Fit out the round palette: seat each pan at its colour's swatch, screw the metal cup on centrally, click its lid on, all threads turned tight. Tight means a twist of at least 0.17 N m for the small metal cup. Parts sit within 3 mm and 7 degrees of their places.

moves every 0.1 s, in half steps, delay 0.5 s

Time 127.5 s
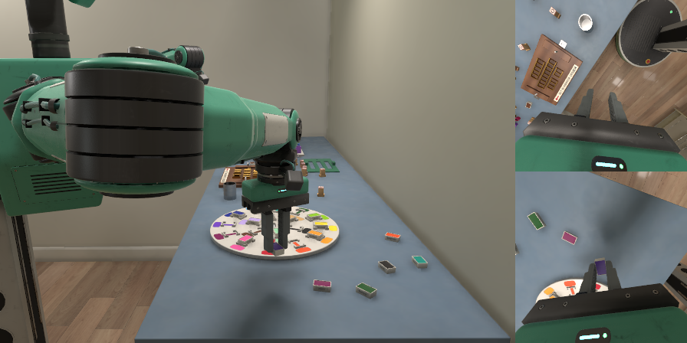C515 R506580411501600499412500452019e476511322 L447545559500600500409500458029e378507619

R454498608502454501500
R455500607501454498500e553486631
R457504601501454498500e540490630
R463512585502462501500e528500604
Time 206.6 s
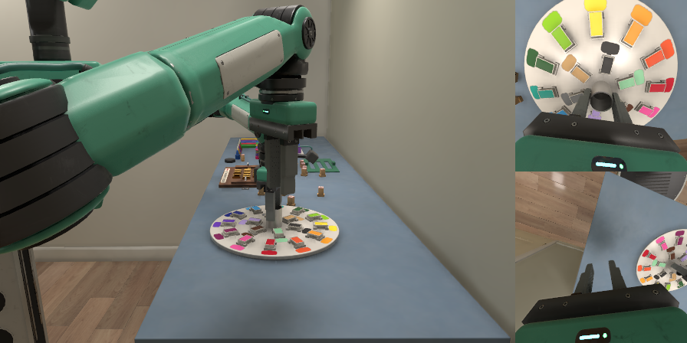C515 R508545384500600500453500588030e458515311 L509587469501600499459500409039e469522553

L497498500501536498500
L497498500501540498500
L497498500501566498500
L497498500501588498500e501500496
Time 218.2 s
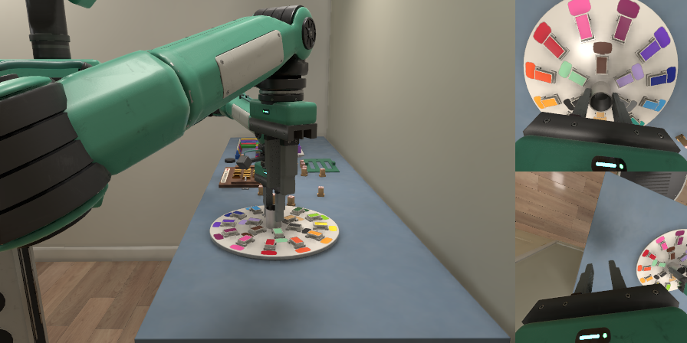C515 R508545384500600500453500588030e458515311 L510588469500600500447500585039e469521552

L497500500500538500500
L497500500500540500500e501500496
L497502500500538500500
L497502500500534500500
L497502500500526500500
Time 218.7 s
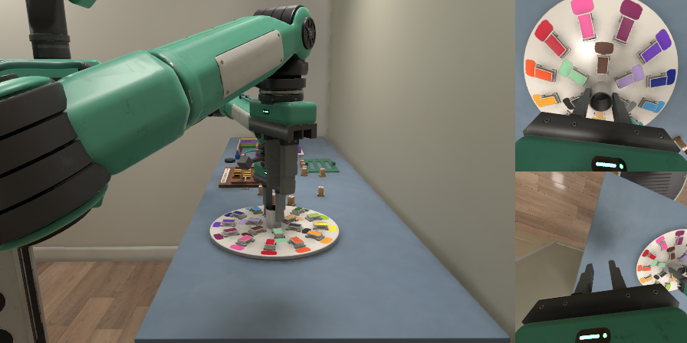C515 R508545384500600500453500588030e458515311 L510588469500600500448500585039e469521552

L499502502500516500500
hold
hold
L499498502500500500500
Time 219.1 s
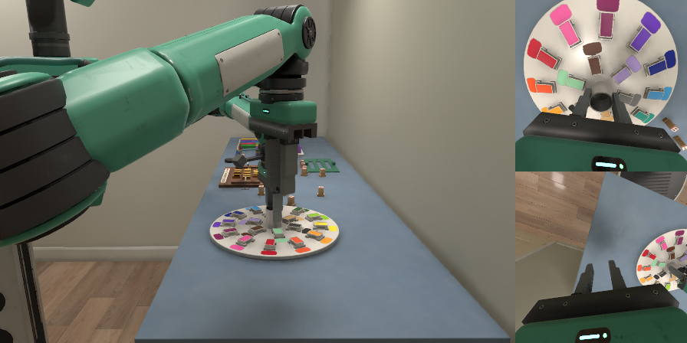C515 R508545384500600500453500588030e458514311 L509588469500600500476500597039e469521552

hold
hold
hold
hold
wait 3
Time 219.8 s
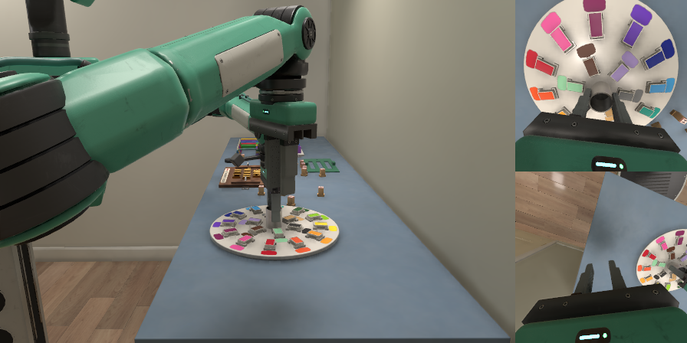C515 R508545384500600500453500588030e458514311 L509588468501600500484501599039e469521552

L497498500500500500523
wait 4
L497488503500502500500
L497474503
L496456510500494500500
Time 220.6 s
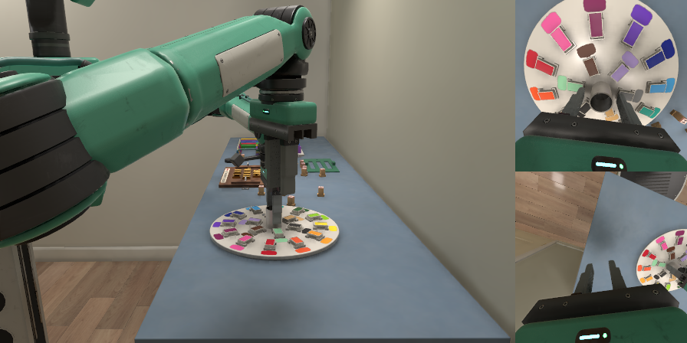C515 R508545384500600500453500588030e458514311 L510588468501600500484500599062e469521552

L494440522500484500500
L486448559500466500500
L477470599500448500500e462482586
L473488620500440500500e451484595
L472498624500438500500
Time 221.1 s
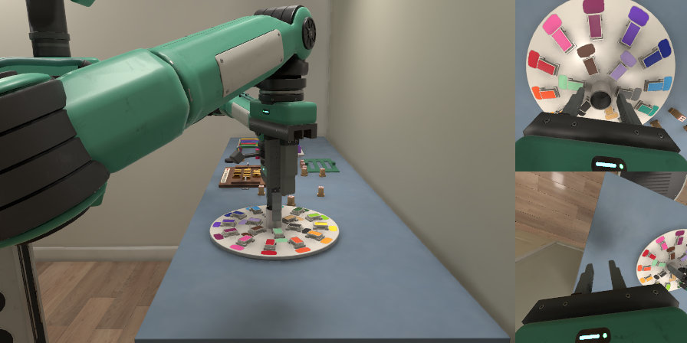C515 R508545384500600500453500588030e458514311 L509585469500600500485500599062e469520553

L471498621500438503500
L471498621500436503500
L472500624502436501500e425498586
Re502494501 L472500624502438501500e422494578
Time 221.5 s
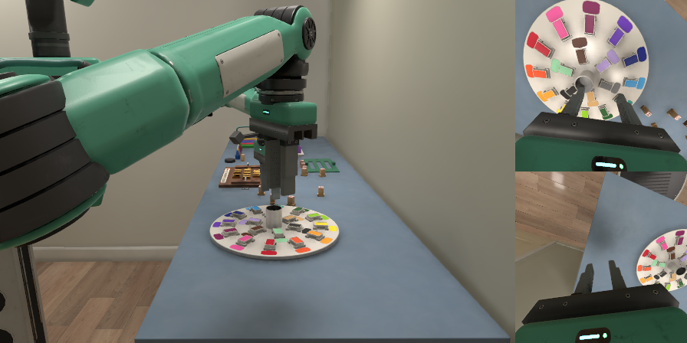C515 R508545384500600500453500588030e458514311 L507575481501600500461501592062e464515565

L471498621500438500500e417496571
L471500621500438500500e412502567
L473496622502438501500
L472498624502438501500
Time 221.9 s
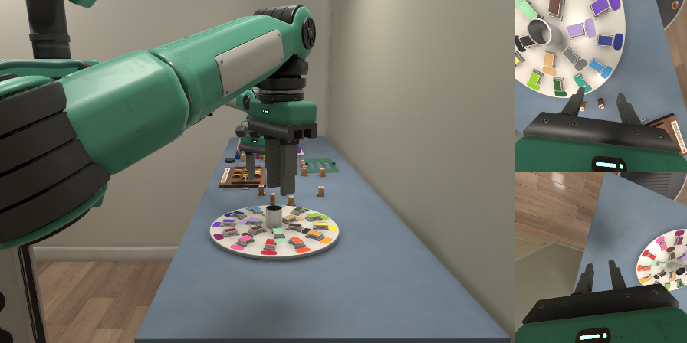C515 R508545384500600500453500588030e458515311 L501575508500600499422501563062e449514586

L473500622502436501500
L473500622500436500500e417500537
L473500622500438500500
L473498622502438501500
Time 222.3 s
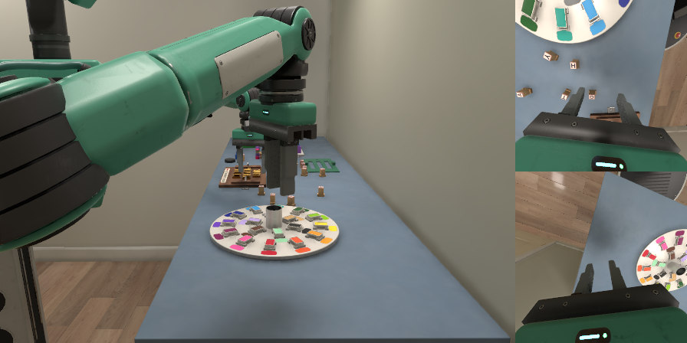C515 R508545384500600500453500588030e458515311 L495575536501600499402501519062e430513603

L473498622502438501500
L473500622501438498500e436502516
L473500622501438498500e445496511
L473498622502438501500
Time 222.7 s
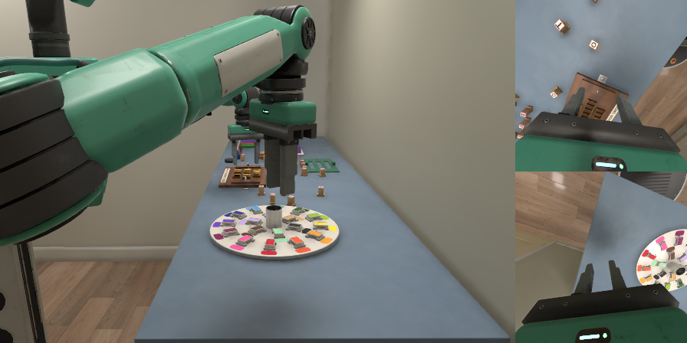C515 R508545384500600500453500588030e458515311 L489575567500600499407500464062e406514615

L474498621502438501500
L473498622500436500500
L473498622501436498500
L473498622503438500500e486498501
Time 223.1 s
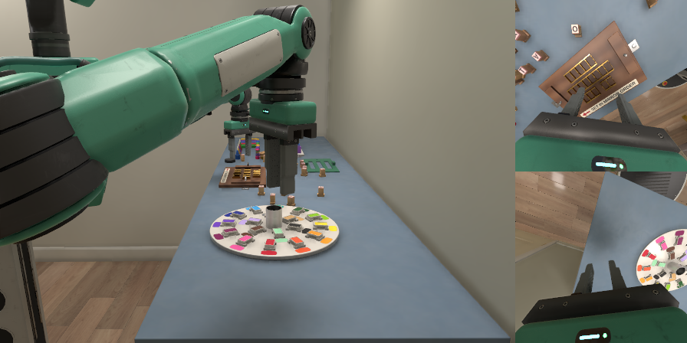C515 R508545385500600500453500588030e458515311 L483575594501600499435500424062e391515619

L471500621502438501500e494498500
L474500618503438500500e506498500
L477512605503444500500
L482522588501452498500
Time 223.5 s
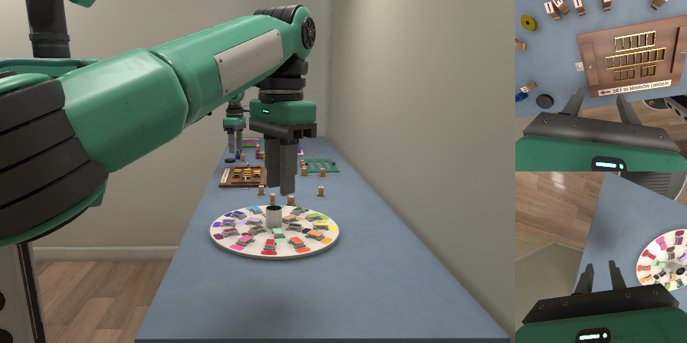C515 R508545385500600500453500588030e458515311 L478575618500600499472499404062e384516620

L488532559501462498500
L495538527503474500500
L499532507503486500500
L498522499
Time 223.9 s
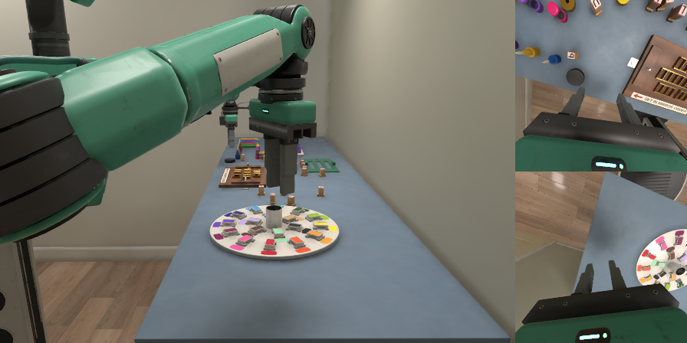C515 R508545385500600500453500588030e458515311 L471576649501600499526499403062e382516620

L498512499500500500500
L498508499
hold
hold
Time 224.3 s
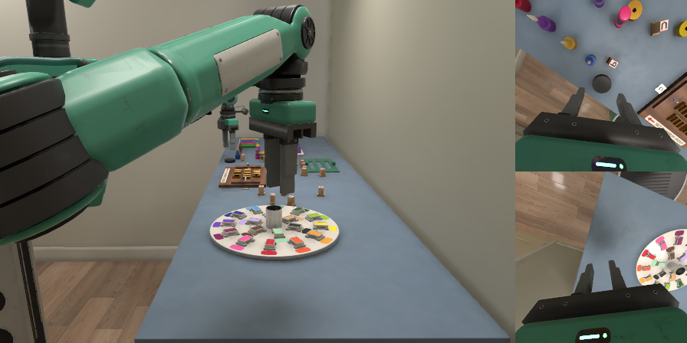C515 R508545385500600500453500588030e458515311 L469584660501600500550499413062e384519620

hold
hold
hold
L498498496
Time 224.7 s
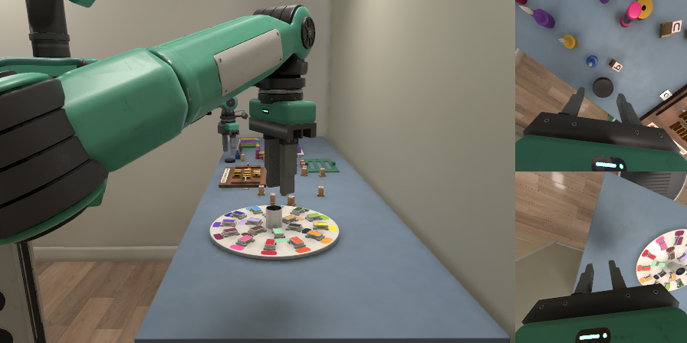C515 R508545385500600500453500588030e458515311 L469587660501600500551499414062e385520619

L500498494
hold
hold
hold
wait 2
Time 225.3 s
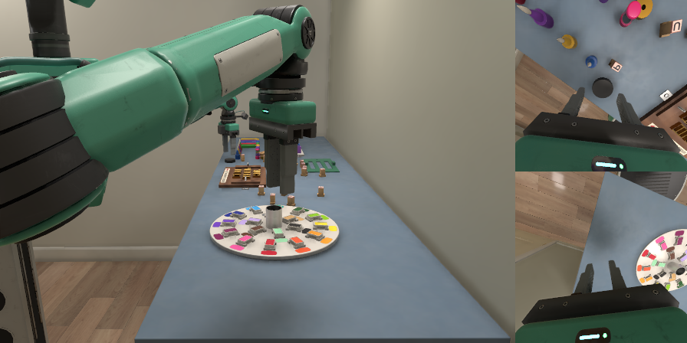C515 R508545385500600500453500588030e458515311 L469587659501600500551500414062e385520620

L498510499
L500524497
L500530497
L498530499
L498524499
L498514499
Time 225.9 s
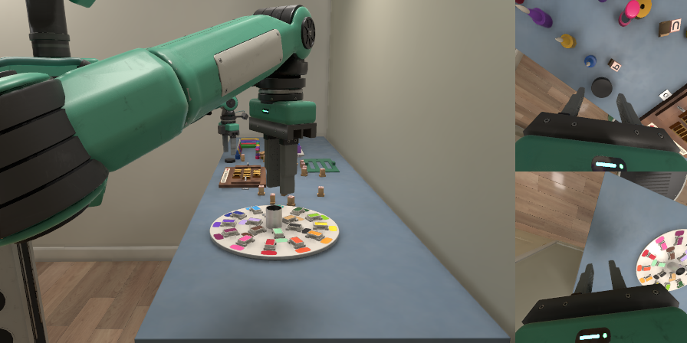C515 R508545385500600500453500588030e458515311 L469587659501600500551500414062e385520620

L498506499
hold
hold
L498496499500500500475
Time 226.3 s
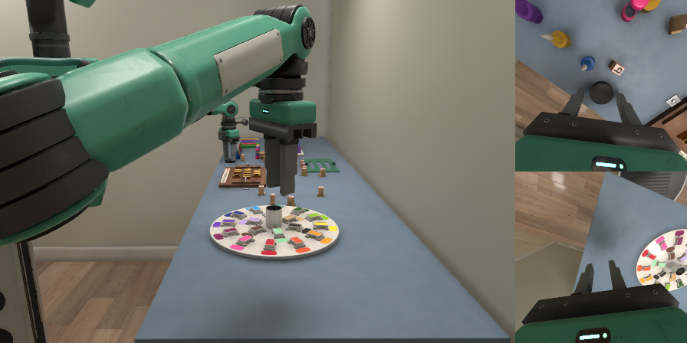C515 R508545385500600500453500588030e458515311 L469594659501600500551499414062e386522619

hold
hold
hold
hold
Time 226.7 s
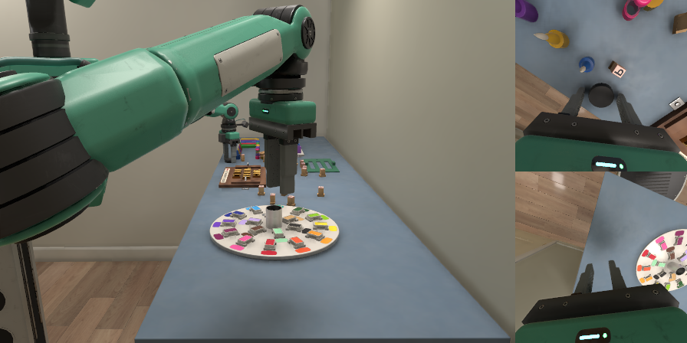C515 R508545385500600500453500588030e458515311 L469596659501600500551499414062e386523619

hold
L498484499
L498468499
L498446499e499478502
L501428493
L505416467
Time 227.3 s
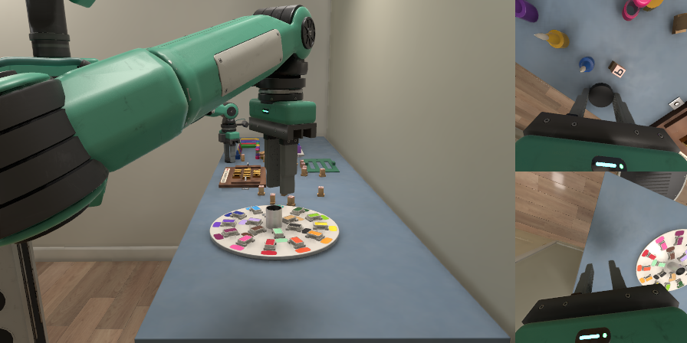C515 R508545385500600500453500588030e458515311 L469596659501600500551499414045e386523619

L511420438
L517446411500502500500
L522476389e497492500
L523494379e508492499
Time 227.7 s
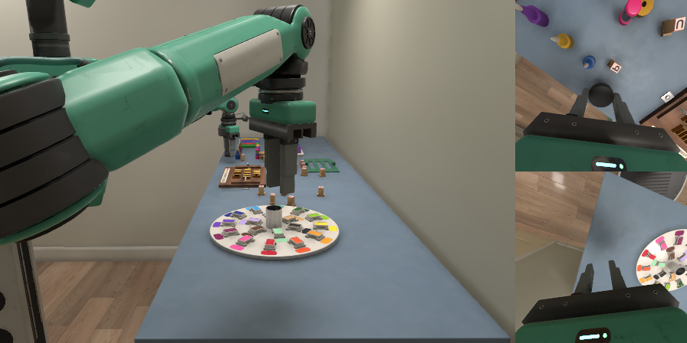C515 R508545385500600500453500588030e458515311 L469585659501600500551499414045e385519620

L524498378499502502500e513492498
L523500379
L523500379
L523500379
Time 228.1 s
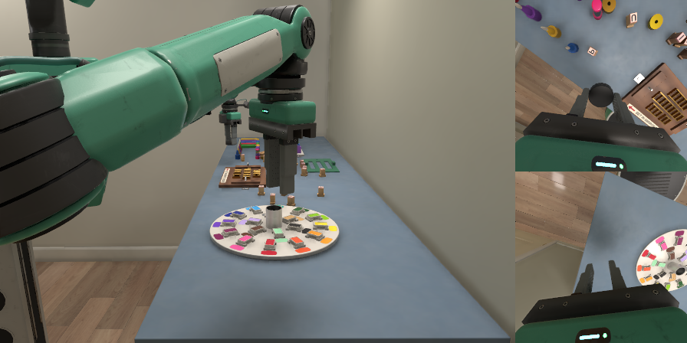C515 R508545385500600500453500588030e458514311 L473573640501600501550500413045e381516620

L523500379498502499500
L523498379e553494491
L524498381497502500500e561490487
L524500381e567494484
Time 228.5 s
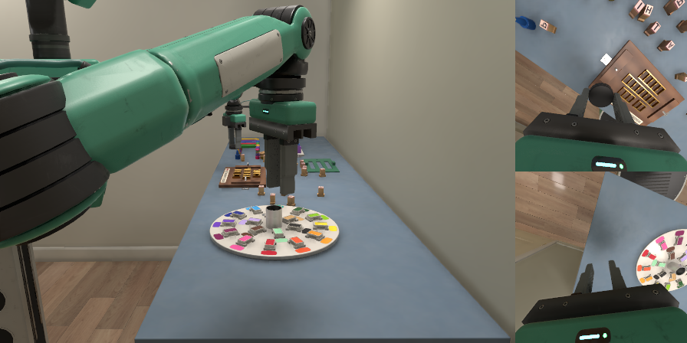C515 R508545385500600500453500588030e458515311 L478573617501600501549501413045e384515619

L524500381500502500500e570496481
L523498382500502500500e574494477
L522498381e579494470
L522498381e585498463
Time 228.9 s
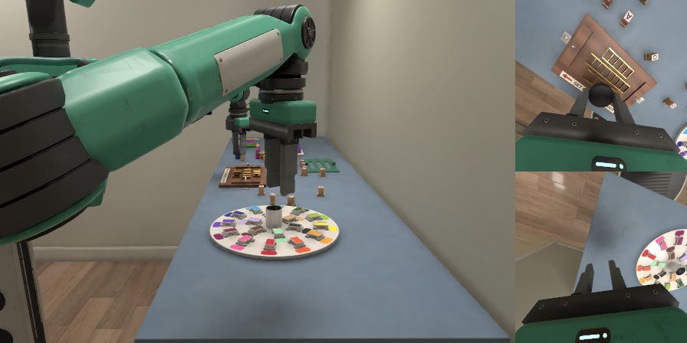C515 R508545385500600500453500588030e458514311 L485573587501600500548500412045e396513618

L523498382500502500500e584496459
L523500382e585494452
L523498382498502499500
L523496382498502499500
